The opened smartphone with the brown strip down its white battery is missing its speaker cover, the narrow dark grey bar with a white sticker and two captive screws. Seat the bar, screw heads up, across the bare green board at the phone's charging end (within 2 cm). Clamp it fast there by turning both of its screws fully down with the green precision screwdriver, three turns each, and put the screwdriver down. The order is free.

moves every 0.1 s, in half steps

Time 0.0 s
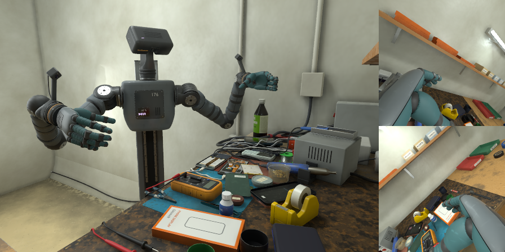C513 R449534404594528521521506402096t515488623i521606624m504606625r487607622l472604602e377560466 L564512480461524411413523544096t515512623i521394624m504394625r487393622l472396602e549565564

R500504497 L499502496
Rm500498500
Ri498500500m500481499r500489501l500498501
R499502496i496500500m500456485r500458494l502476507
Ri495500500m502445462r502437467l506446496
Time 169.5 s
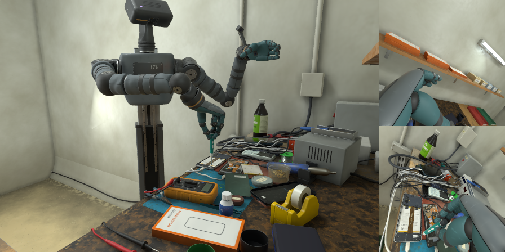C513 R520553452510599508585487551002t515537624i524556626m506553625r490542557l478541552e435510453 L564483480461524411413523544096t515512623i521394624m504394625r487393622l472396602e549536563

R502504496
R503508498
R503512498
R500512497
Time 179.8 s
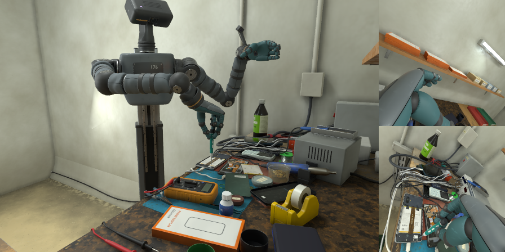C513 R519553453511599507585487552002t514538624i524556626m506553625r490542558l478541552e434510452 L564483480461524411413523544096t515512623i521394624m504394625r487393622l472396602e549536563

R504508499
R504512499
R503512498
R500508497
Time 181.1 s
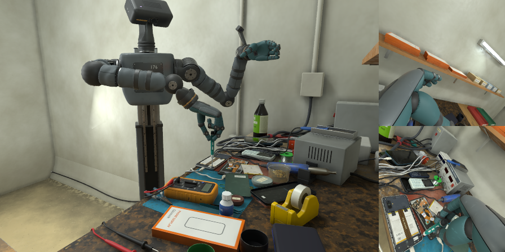C513 R520555453512599500599488503002t514538624i525555626m506553625r490542558l478541553e425500449 L564483480461524411413523544096t515512623i521394624m504394625r487393622l472396602e549536563

R500506500502550499500l500501499e500502500 Le497506500
R500504497502558499500t502508497i498494498
R502504496500566500500
R505502496500570500500
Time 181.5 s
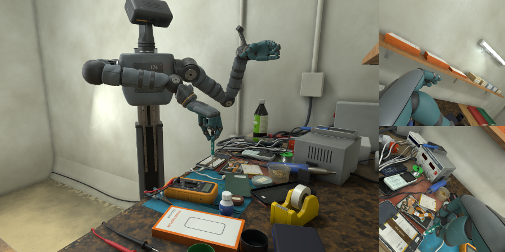C513 R520555454512599495592487462001t514538624i525555626m506553625r490543557l478542552e427501449 L564483480461524411413523544096t515512623i521394624m504394625r487393622l472396602e549536563

R505502496502570499500e549536518
R502502496502572499500e552558526
R502502496500572500500
R502504496500570500500
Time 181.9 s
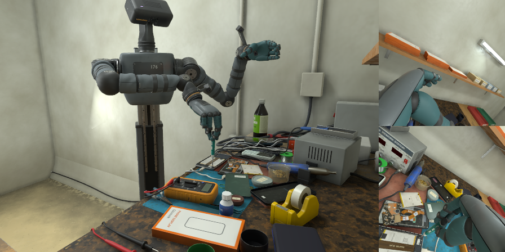C513 R521555454509599490560487421001t514538624i525555626m506553625r490543557l478542552e437510454 L564483480461524411413523544096t515512623i521394624m504394625r487393622l472396602e549536563

R500504497500568500500
R499502498500548500500t501506498i498495498
R499502498500520500500t501507498i498494498
Ri498495498
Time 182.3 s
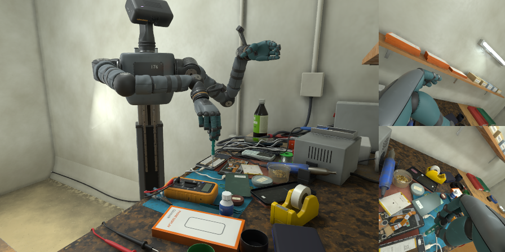C513 R521555454505599487530486406002t514538624i524555626m506553625r490543557l478542552e447512459 L564483481461524411413523544096t515512623i521394624m504394625r487393622l472396602e549536563

Rt501505499m500498499
R499504496501500502500r500499501
Rl501499501
R500502500500500500500
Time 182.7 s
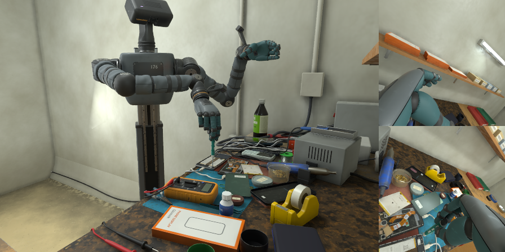C513 R521555453505599487530487405002t514537624i524556626m506553625r490542557l478541552e447512460 L564483480461524411413523544096t515512623i521394624m504394625r487393622l472396602e549536563

R499498498
R498488497
R498480497500494500500
R494484499500482500500
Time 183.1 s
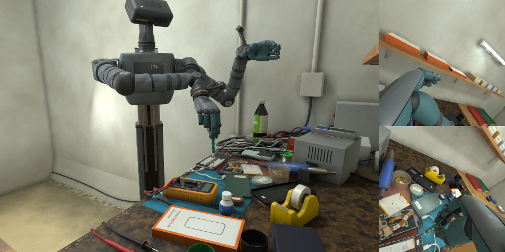C513 R521552453505599487531486406002t515537624i524556626m506553625r490542558l479541552e446510459 L564483480461524411413523544096t515512623i521394624m504394625r487393622l472396602e549536563

R492492499502472499500
R490500500503468500500
R490502500503466500500
R490502500502464499500i499496499m500499500r500500501l500500501
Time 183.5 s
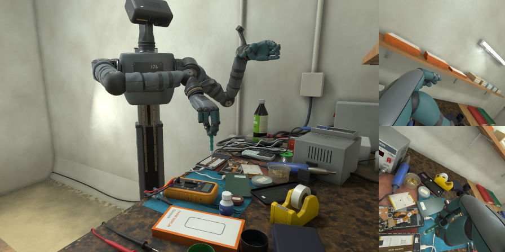C513 R519551454507599490552487416002t515537624i524556626m506553625r490542558l479541552e439510455 L564483480461524411413523544096t515512623i521394624m504394625r487393622l472396602e549536563

R490502500503466498500
R490502500504466499500
R490502500503466500500
R492502499502466499500
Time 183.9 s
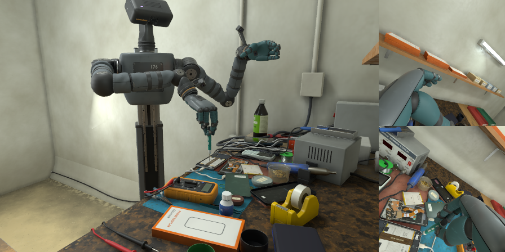C513 R517551455510599494572488432002t515538624i524556626m506553625r490542559l478541553e430511451 L564483480461524411413523544096t515512623i521394624m504394625r487393622l472396602e549536563

R492502499502466499500
R490504500503466500500e470490490
R490504500503466500500
R490502500502464499500
